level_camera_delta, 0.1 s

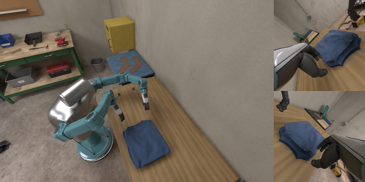R -151 945 552, 9 99 -10, 54 -14 -83, 44, tips 15 18 124, 21 76 125, 4 77 125. L 57 942 655, 3 99 -13, -30 13 94, 44, tips 15 -18 124, 21 -77 125, 4 -77 125. Base. Camera 1924, -1 75 67, 100 2 0

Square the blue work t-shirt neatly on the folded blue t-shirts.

R510522483486495491499t500500500i500500500m500500500 L505523483483503494501t500499500m500499501 B500500500
